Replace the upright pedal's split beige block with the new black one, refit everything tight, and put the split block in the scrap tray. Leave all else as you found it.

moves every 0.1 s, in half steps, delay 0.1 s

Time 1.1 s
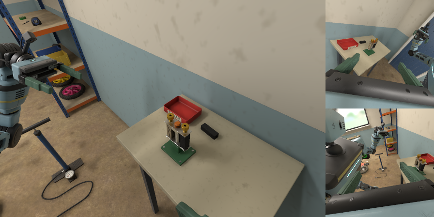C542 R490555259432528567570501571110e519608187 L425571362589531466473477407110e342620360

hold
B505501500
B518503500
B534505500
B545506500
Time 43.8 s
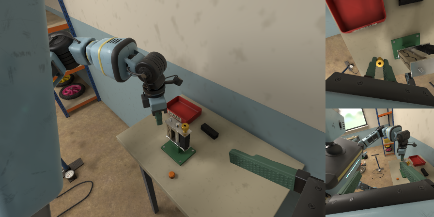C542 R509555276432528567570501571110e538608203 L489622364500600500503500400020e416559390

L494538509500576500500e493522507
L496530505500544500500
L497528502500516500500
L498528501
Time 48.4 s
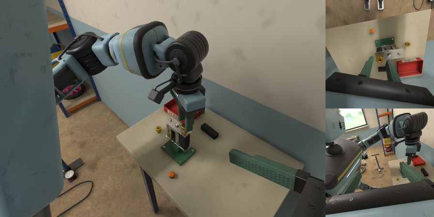C542 R509555276432528567570501571110e538608203 L510599338499600500469500595036e443555374

L500520500
L500512500
hold
L500500500
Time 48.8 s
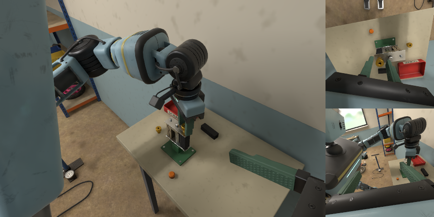C542 R509555276432528567570501571110e538608203 L510602337499600500469500595036e443556375

L500500500500500500464
hold
hold
hold
hold
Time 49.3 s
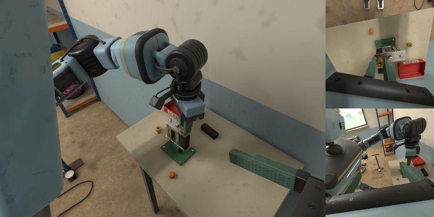C542 R509555276432528567570501571110e538608203 L510602337499600500469500595020e443556375

hold
L500500500500456500500
L500500500500412500500e496484498
L500500500499398498500
L500500500501396497500
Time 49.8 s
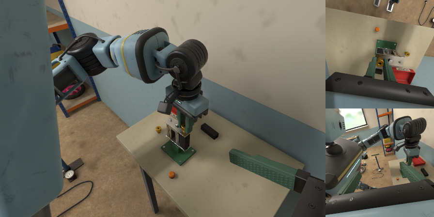C542 R509555276432528567570501571110e538608203 L510602337499600500426499567020e443554375

L500500500502394499500
L500500500500396500500e497480495
L500500500499394498500
L500500500501394497500
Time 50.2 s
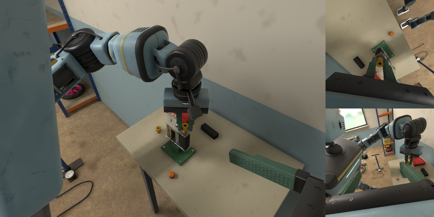C542 R509555276432528567570501571110e538608203 L510602338499600500400499493020e442551374

L500500500502394499500
L500500500499396498500
L500500500501396497500e497482495
L500498500502394499500
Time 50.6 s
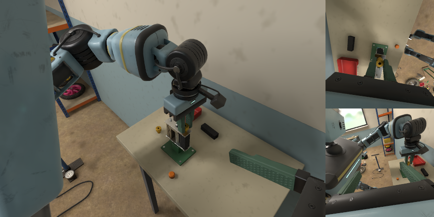C542 R509555276432528567570501571110e538608203 L510602338499600500435499424020e442548373

L500498500502396499500
L500498500502396499500e495476492
L500498500502394499500
L500498500502396499500
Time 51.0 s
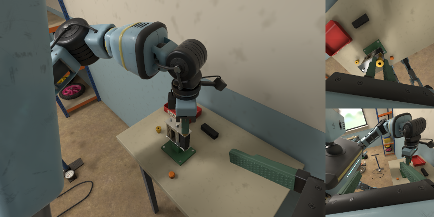C542 R509555276432528567570501571110e538608203 L510602338499600500520500402020e441544372

L500498500502396499500
L500498500502394499500e495476489
L502498499502394499500
L502498499502394499500
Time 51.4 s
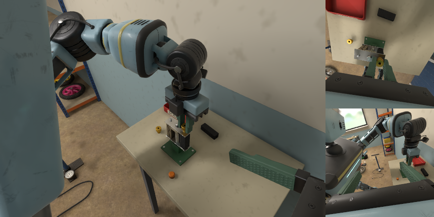C542 R509555276432528567570501571110e538608203 L510602338499600500578501438020e440539369

L502498499501396497500e496474486
L502498499501396497500
L502498499502394499500
L502498499500394500500
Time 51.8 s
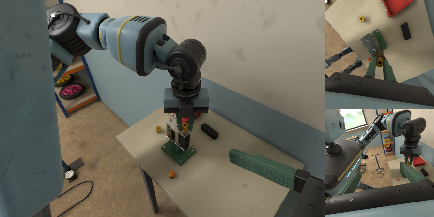C542 R509555276432529567570501571110e538608203 L510602338499600500597501523020e440534366

L502498499499396498500e496470479
L502498499501404497500
L502498499502440499500
L502498499500480500500
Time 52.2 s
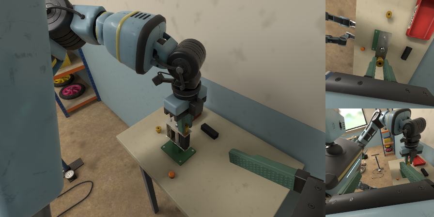C542 R509555276432528567570501571110e538608203 L510602338499600500571501570020e439529363

hold
hold
L502498499500546500510e500522519
L500498500500594500500e503542534
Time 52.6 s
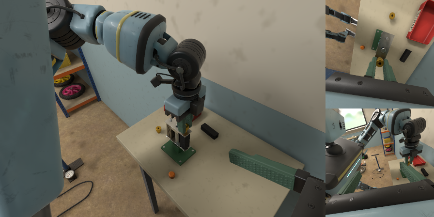C542 R509555276432528567570501571110e538608203 L510602337499600500579501562028e439531364

L499500503500610500500
L499502503500610500500
L498502501501610502500
L498502501501610502500
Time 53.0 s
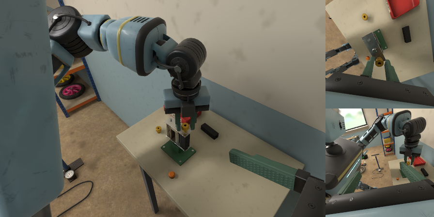C542 R509555276432528567570501571110e538608203 L510602338499600500598501482030e440539369

L500500500500610500500
L500500500500610500500e501516509
L500500500500610500500
L500500500500610500500
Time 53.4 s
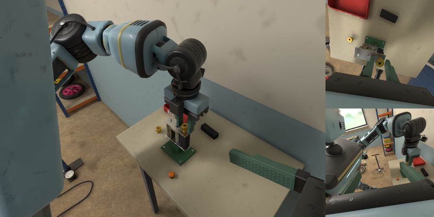C542 R509555276432528567570501571110e538608203 L510601338499600500553500415030e440543371

L500502500501610502500
L500500500501610502500
L500500500500610500500e503514505
L500500500500608500500
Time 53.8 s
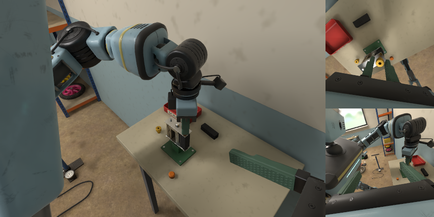C542 R509555276432528567570501571110e538608203 L510602338499600500473500404030e441548373

L500500500500608500500e499506503
L500502500501606502500
L500500500501606502500
L500500500498608501500e500512504
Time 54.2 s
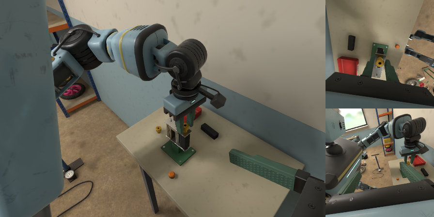C542 R509555276432528567570501571110e538608203 L510602338499600500411499454030e442550374

L498500501498610501500
L500500500500610500500
L500502500500610500500
L500500500501608502500
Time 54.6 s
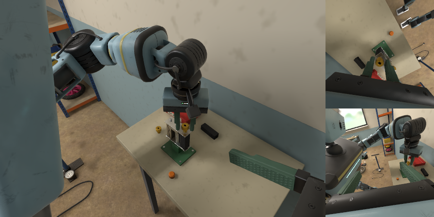C542 R509555276432528567570501571110e538608203 L510602338499600500411500545030e442554375

L500500500501608502500e503508501
L500500500500610500500
L500500500500610500500
L500502500501606502500
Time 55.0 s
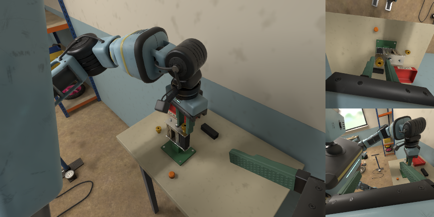C542 R509555276432528567570501571110e538608203 L510602338499600500464500593030e443556375

L500500500501578502500
L500500500500544500470
L500500500500510500500
L500500500500480500500
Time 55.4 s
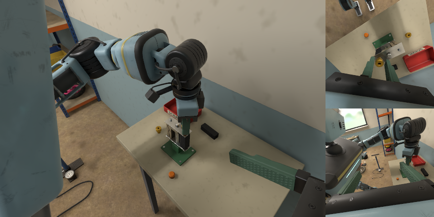C542 R509555276432528567570501571110e538608203 L510602337499600500498500600020e444558375

L501500502500442500500e494484499
L501500502500408500500
L501500502500392500500
L501500502500388500500
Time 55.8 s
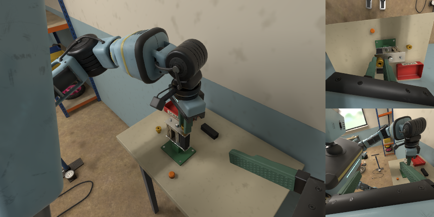C542 R509555276432528567570501571110e538608203 L510602337499600500444500583020e443555375

L499500503502390499500
L499500503501388497500e494482499
L499500503501390497500
L499500503502388499500
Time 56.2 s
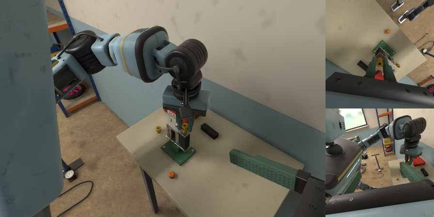C542 R509555276432528567570501571110e538608203 L510602337499600500400499503020e442552374

L499500503500388500500
L499500503502390499500e495482496
L499500503502388499500
L499500503502388499500e494478494
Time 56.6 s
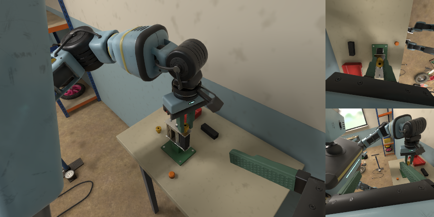C542 R509555276432528567570501571110e538608203 L510602337499600500424499435020e442549373

L499498503502390499500
L499498503502390499500
L499498503502388499500e493476493
L498498501502388499500
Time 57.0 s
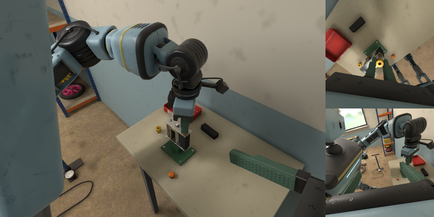C542 R509555276432528567570501571110e538608203 L510602338499600499496499400020e441545372

L498498501502388499500
L498498501502392499500
L498498501502390499500e495474489
L498498501502390499500
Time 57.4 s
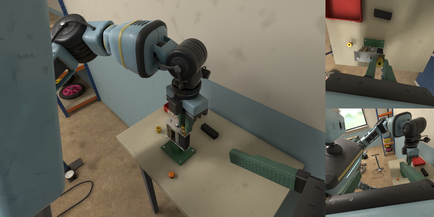C542 R509555276432528567570501571110e538608203 L510602338499600499572500430020e440541370

L500498500502388499500
L500498500502388499500e496472483
L500498500502390499500
L500498500502392499500
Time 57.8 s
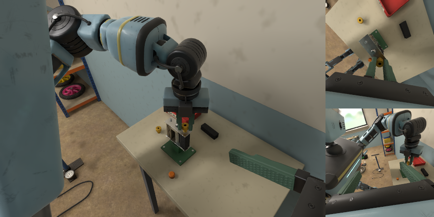C542 R509555276432528567570501571110e538608203 L510602338499600500600501507020e440535367

L500498500499390498500e494468480
L500498500501394497500
L500498500502430499500
L500498500500474500500
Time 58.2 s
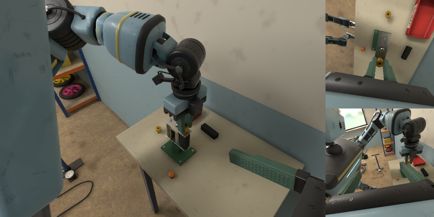C542 R509555276432528567570501571110e538608203 L510602338499600500571501570020e439530363

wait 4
L502496499
hold
hold
L500496500500546500510
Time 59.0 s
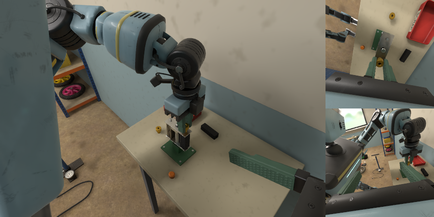C542 R509555276432528567570501571110e538608203 L510602338499600500570501572020e439530363

L500496500500594500500
L500500500501610502500
L500502500501608502500
L500502500500610500500
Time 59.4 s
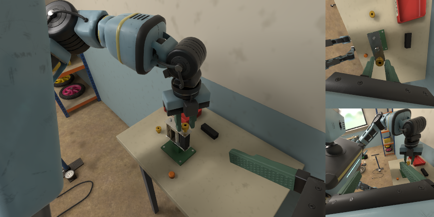C542 R509555276432528567570501571110e538608203 L510601338499600500600501504030e440535367

L498502501500610500500
L498500501500610500500e502518511
L500500500500610500500
L500500500501610502500
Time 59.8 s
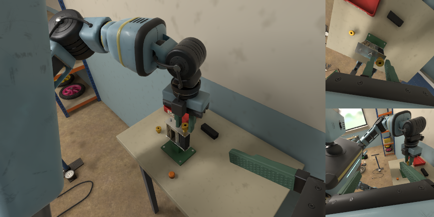C542 R509555276432528567570501571110e538608203 L510601338499600500569500428030e440540370

L500502500501608502500
L500502500500610500500
L500500500500610500500e503518508
L500500500500610500500
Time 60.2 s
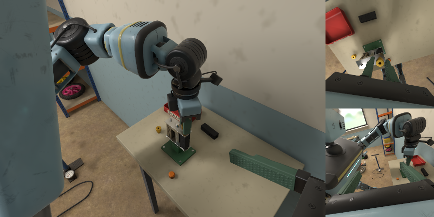C542 R509555276432528567570501571110e538608203 L510601338499600500493500400030e441545372

L500500500500610500500
L500500500500610500500e502516506
L500500500501608502500
L500500500501610502500
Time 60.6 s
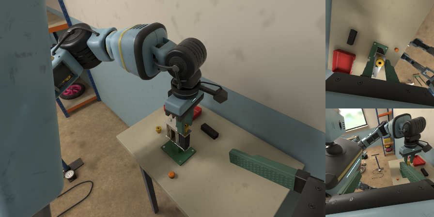C542 R509555276432528567570501571110e538608203 L510601338499600500422500438030e442549374

L500502500501612502500
L500500500500610500500e502512503
L500500500498610501500
L500500500499610503500
